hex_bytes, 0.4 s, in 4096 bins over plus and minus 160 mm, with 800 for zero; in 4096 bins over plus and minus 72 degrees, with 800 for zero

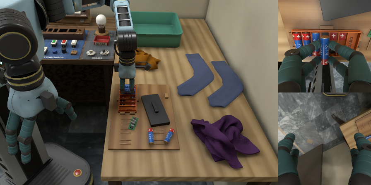R -189 397 331, 0 100 0, 50 0 87, 112, tips 19 -66 131, 19 66 131, -19 66 131, -19 -66 131. L -30 631 756, 0 100 0, 1 0 -100, 11, tips 19 14 130, 19 -14 131, -19 -14 130, -19 14 130. Base. Camera 691, 2 65 76, 100 -3 0

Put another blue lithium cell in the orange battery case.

8008008008008008000008008008008008008008008008008008008007F780E7FD800800800FFF800800800800800800800800800800800800800800800
